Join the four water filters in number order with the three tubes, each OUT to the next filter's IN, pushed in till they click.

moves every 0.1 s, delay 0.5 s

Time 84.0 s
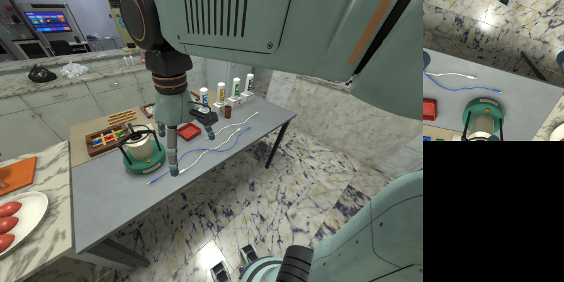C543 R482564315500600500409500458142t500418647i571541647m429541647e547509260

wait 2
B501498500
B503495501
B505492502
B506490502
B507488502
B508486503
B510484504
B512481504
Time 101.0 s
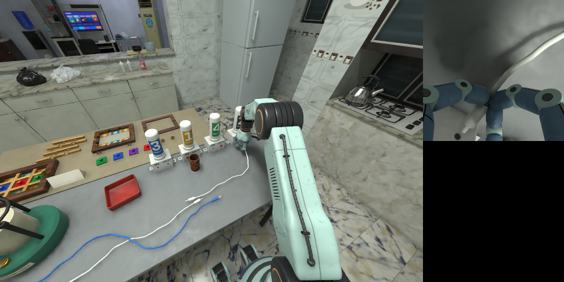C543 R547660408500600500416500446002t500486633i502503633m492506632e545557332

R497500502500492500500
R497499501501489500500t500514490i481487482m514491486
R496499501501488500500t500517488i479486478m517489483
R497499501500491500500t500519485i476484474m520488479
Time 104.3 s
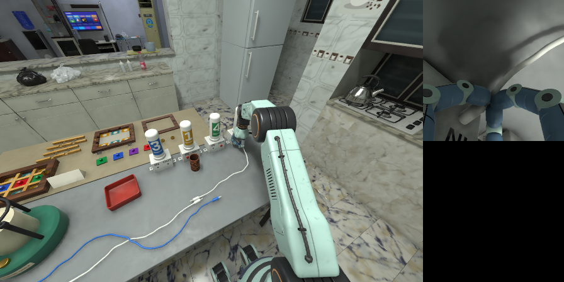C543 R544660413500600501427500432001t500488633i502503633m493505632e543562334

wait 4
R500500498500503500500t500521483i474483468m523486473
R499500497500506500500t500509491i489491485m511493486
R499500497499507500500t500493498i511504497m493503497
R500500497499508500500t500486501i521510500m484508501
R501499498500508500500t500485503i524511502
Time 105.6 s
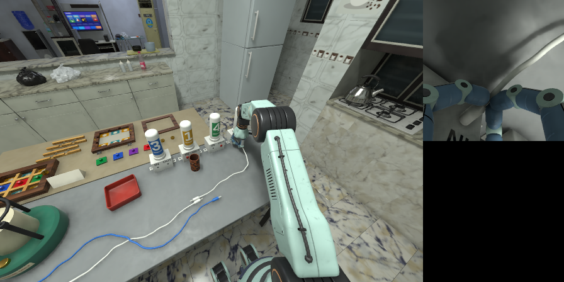C543 R543660413500600500421500439007t500483631i505505630m490506629e544562334

R503482492500501500500
R503474486500499500500i499500500
R502468479500498500500t500495501i504502501m495503501
R498467469500496500500t500491507i512507513m487508513
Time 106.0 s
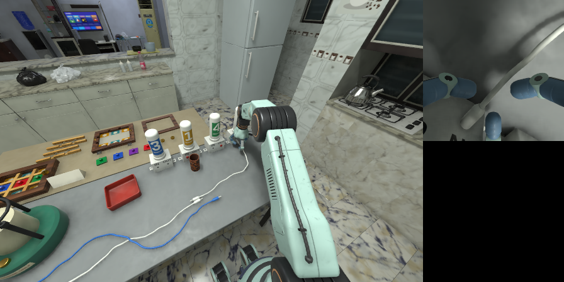C543 R544660412500600500415500447039t500472633i525514633m477513633e544561334

R490469462499493500500t500481513i514508512m485509512
R475475462499492500500i513508510m487508510
R461482467499492500500t500490506
R453488474499492499500
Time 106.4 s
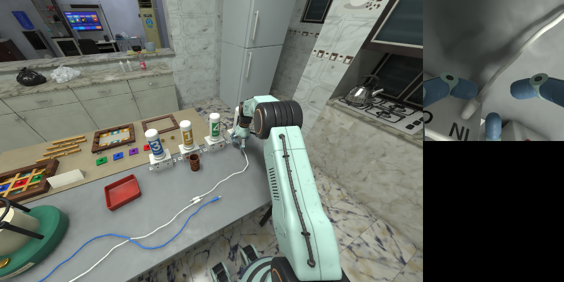C543 R545652409500600501414500449038t500473633i524514633m477513633e544554330

R448491479499491500500t500499500
R446494481499491500500t500499500i501500500
R446495483499491500500
R446498486500492501500
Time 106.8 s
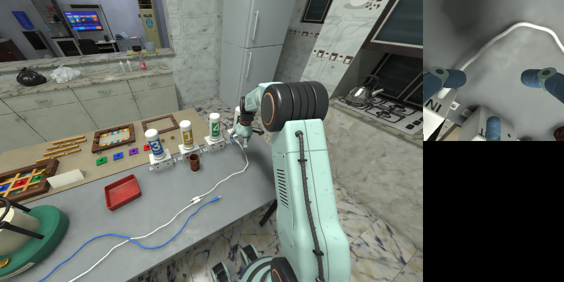C543 R537639392500600501420500441075t500454645i539523646m460523646e539535314

R444500488500492501500
R446502490499492500500
R448503492499492500500
R456504493500494501500
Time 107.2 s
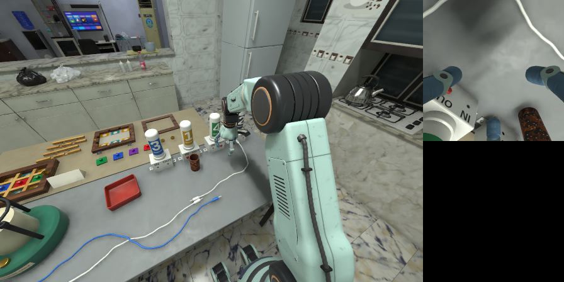C543 R518635383501600501427501432079t500453646i541524647m459524647e532531309

R464504495500495501500
R474503497500497501500
R482502498500498501500
R491501498
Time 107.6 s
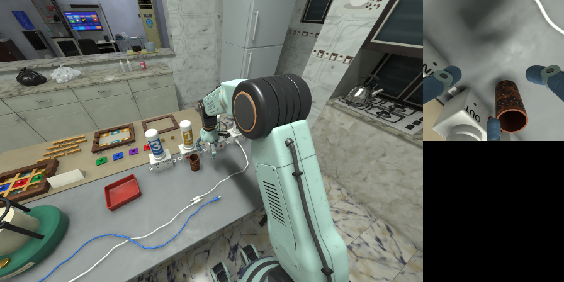C543 R491635377501600500437501422080t500452647i542524647m459524647e521534308

hold
hold
hold
R500506500
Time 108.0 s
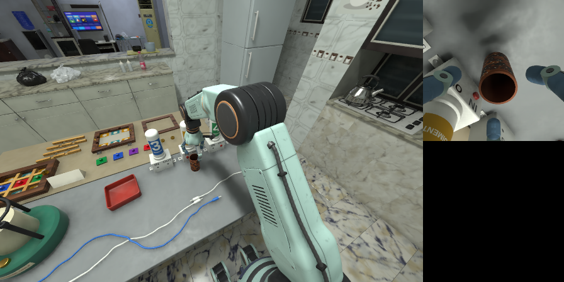C543 R477636375500600500442500418080t500452647i542524647m459524647e516537308

R500512499
R500518498
R500522498
R500522498
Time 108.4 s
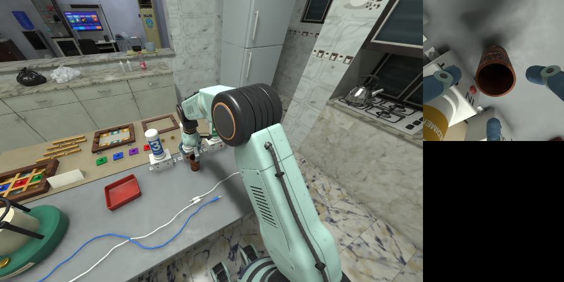C543 R475636375500600500443500418080t500452647i542524647m459524647e515537308

R500520499t500505498i496498499m504497498
R500515500
R500510500t500505498i496498499m504497498
R500505500t500506494i494497494m506497494
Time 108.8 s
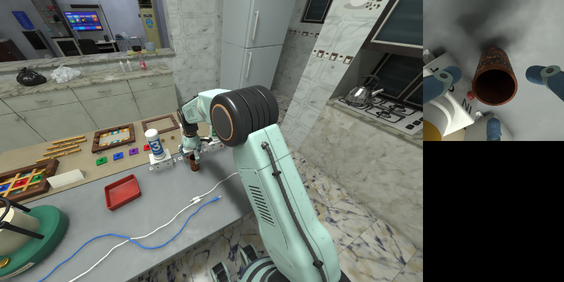C543 R475642375500600500443500418080t500452647i542524647m459524647e515538309

Ri495497494
Rt500505494i496497494m504498494
Rt500504495i496498494m504498494
R500500500i496498494m504498494
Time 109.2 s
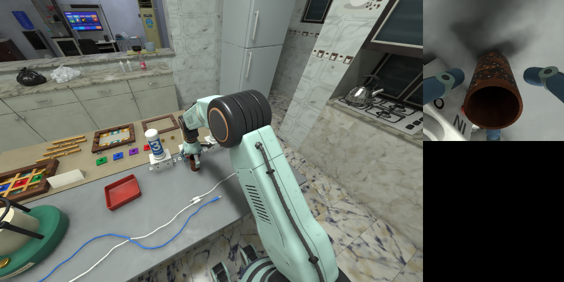C543 R475651374500600500443500418071t500457645i538522646m462521645e513542312

Ri496498495m504498495
Rt500501498i496497496m504498497
Rt500500502i499499500m501500500
Rt500501503i497498500m503498500
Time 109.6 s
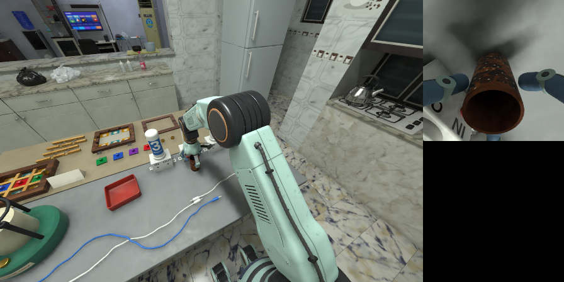C543 R475651374500600500443500418058t500463638i532519639m468518639e513542312

Rt500504502i494497499m506496498
Rt500506499i492496497m508495497
Rt500506498m507496497
hold
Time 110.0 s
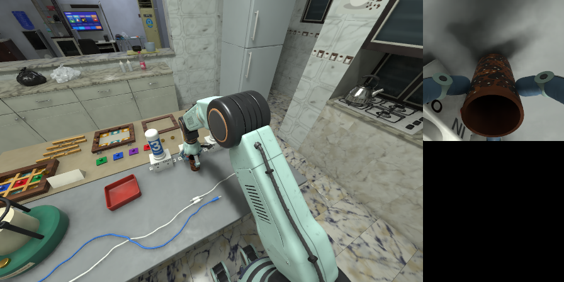C543 R475651374500600500443500418051t500465636i529516634m472516633e513542312

R500498500
R500495499
R501494496t500506498
R503496492
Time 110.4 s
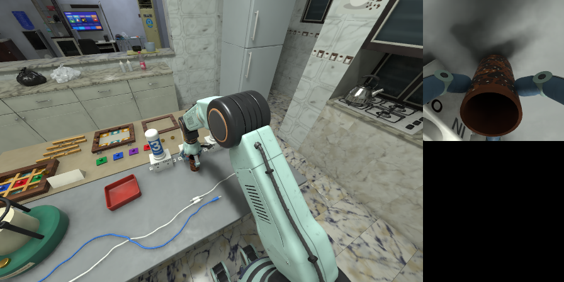C543 R475651374500600500443500418049t500466638i528516634m473515633e513542312

R505498487
R506499483
R506500482
R505502484
R504503490
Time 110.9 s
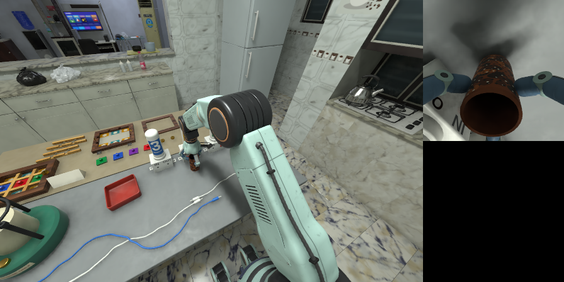C543 R475649373500600500443500418049t500466638i528516634m473515633e513541311

R502504494
R501503498t500506497i494496498m506496498
R500503500i496497499m504497499
Rt500502500i498499500m502499500
